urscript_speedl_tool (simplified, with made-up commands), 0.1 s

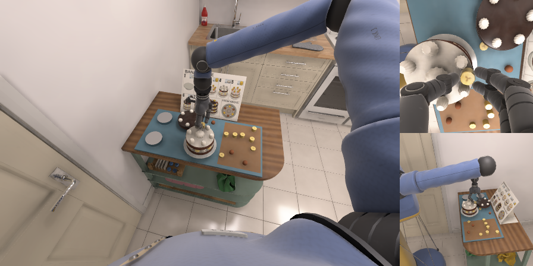R 12 644 587, 0 100 0, 38 0 92, 25, tips 0 -24 176, 15 24 178, -15 24 178. Base. Head -8 51. Camera 1636, 0 78 62, 100 0 0

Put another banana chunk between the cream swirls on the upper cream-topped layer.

speedl(in_tool([-0.050, 0.031, -0.104, -0.01, -0.08, 0.09]), a=5)
rq_move(211)
set_thumb([0.000, 0.000, 0.000])
set_index([0.000, 0.000, 0.000])
set_middle([0.000, 0.000, 0.000])
set_base([0.000, 0.000, 0.00])
set_head([0.00, 0.00])
